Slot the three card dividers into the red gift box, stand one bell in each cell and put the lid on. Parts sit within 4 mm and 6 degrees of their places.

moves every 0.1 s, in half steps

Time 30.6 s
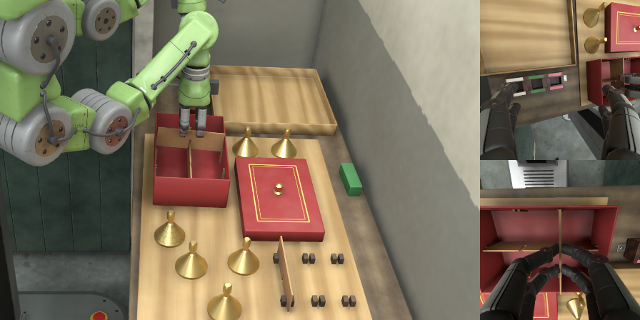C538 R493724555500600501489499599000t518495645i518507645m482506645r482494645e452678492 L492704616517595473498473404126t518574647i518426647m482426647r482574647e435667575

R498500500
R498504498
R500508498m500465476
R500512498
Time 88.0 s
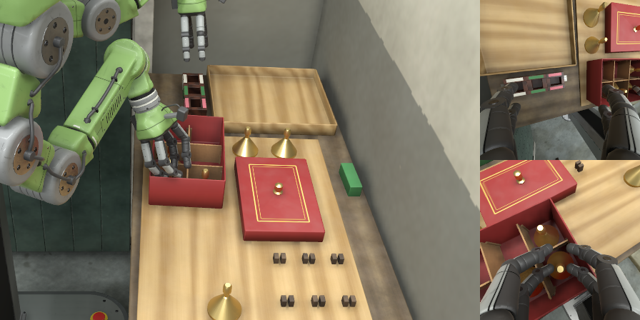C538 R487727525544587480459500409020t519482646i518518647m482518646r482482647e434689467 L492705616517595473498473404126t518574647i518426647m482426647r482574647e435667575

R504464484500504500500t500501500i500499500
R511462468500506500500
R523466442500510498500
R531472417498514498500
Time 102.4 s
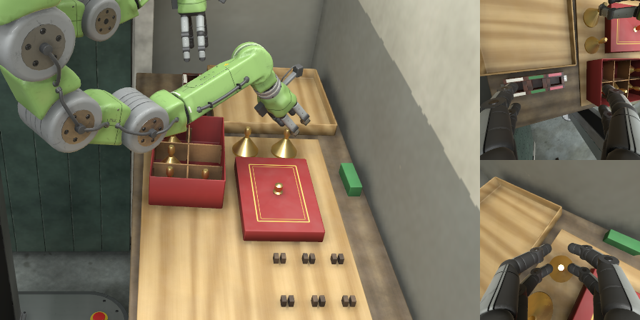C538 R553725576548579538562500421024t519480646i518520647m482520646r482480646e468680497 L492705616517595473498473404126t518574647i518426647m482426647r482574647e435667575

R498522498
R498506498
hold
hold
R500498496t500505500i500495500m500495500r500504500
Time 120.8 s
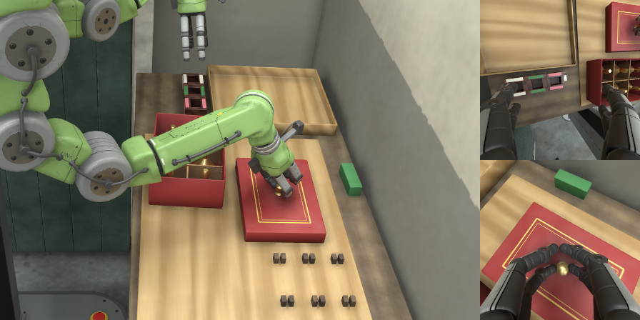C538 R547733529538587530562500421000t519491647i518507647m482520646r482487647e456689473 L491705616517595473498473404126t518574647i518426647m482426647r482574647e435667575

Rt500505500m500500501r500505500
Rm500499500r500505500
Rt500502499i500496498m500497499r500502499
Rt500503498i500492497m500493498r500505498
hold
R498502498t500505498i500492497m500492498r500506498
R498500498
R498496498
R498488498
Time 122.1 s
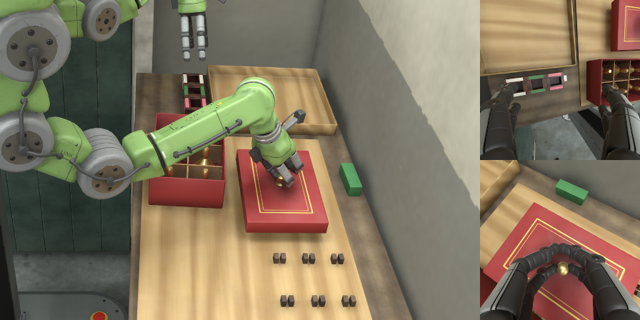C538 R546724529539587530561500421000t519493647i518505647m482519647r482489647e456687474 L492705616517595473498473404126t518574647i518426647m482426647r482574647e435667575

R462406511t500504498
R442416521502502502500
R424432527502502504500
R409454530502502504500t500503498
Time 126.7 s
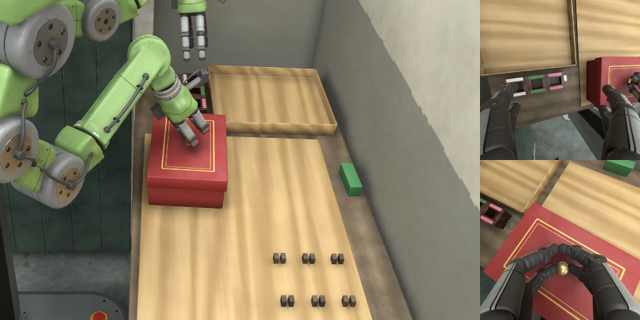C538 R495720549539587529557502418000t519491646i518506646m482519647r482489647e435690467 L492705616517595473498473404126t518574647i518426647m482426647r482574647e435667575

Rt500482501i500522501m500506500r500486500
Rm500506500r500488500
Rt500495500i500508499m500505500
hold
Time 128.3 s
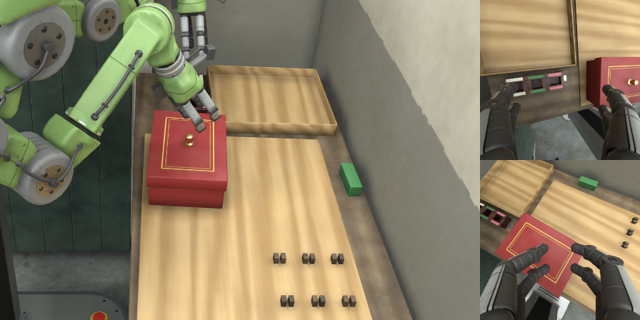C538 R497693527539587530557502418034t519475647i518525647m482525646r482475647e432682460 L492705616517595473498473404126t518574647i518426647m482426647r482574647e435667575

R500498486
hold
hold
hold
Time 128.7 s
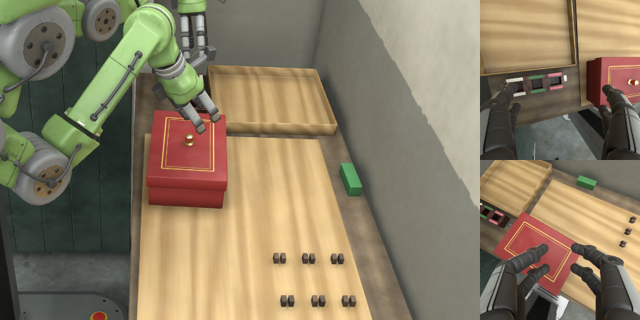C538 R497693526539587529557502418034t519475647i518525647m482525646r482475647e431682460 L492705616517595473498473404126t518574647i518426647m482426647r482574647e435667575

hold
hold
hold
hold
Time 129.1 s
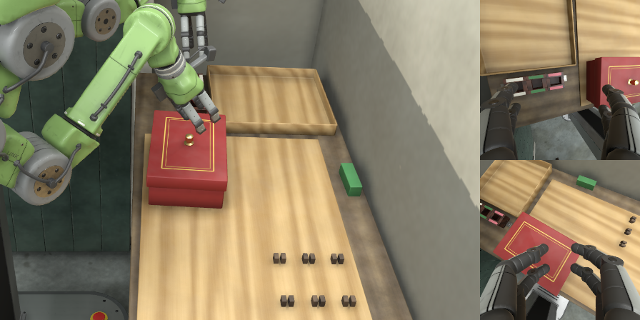C538 R497693526539587529557502418034t519475647i518525647m482525646r482475647e431682460 L492705616517595473498473404126t518574647i518426647m482426647r482574647e435667575

hold
hold
hold
hold
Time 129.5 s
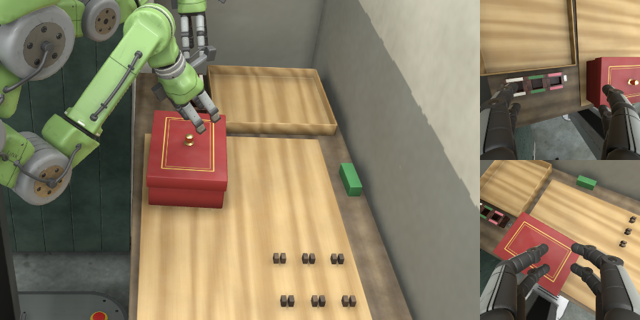C538 R497693526539587529557502418034t519475647i518525647m482525646r482475647e431682460 L492705616517595473498473404126t518574647i518426647m482426647r482574647e435667575

done
